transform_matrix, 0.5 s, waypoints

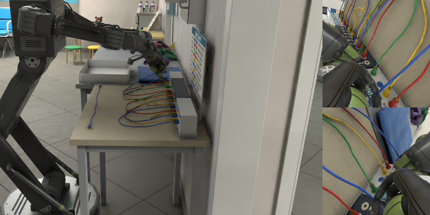R 589 131 92, 56 -19 -81, 1 98 -22, 0, tips 17 37 106, 19 55 108, 7 45 63, -10 43 57, -22 42 51. L 593 268 93, 56 17 -81, 0 98 21, 0, tips 17 -36 106, 19 -54 108, 7 -45 64, -10 -42 57, -21 -41 52. Base. Camera 465 -1667 597, 6 94 -34, 100 -6 3
right matrix: -0.828 0.015 0.561 0.589 -0.109 0.976 -0.187 0.131 -0.550 -0.216 -0.807 0.092; gripper: 0.000; thumb: 0.017 0.037 0.106; index: 0.019 0.055 0.108; middle: 0.007 0.045 0.063; ring: -0.010 0.043 0.057; little: -0.022 0.042 0.051
left matrix: -0.827 0.002 0.563 0.593 0.117 0.979 0.169 0.268 -0.550 0.206 -0.809 0.093; gripper: 0.000; thumb: 0.017 -0.036 0.106; index: 0.019 -0.054 0.108; middle: 0.007 -0.045 0.064; ring: -0.010 -0.042 0.057; little: -0.021 -0.041 0.052
base: 0.000 0.000 0.000

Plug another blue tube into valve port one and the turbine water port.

right matrix: -0.828 0.016 0.561 0.587 -0.109 0.976 -0.187 0.132 -0.551 -0.216 -0.806 0.080; thumb: 0.017 0.039 0.105; index: 0.019 0.052 0.107; middle: 0.007 0.044 0.067; ring: -0.010 0.042 0.060; little: -0.021 0.040 0.054
left matrix: -0.827 0.000 0.562 0.593 0.116 0.979 0.170 0.269 -0.550 0.206 -0.809 0.092; thumb: 0.017 -0.038 0.105; index: 0.019 -0.052 0.107; middle: 0.007 -0.044 0.067; ring: -0.010 -0.042 0.060; little: -0.021 -0.041 0.054
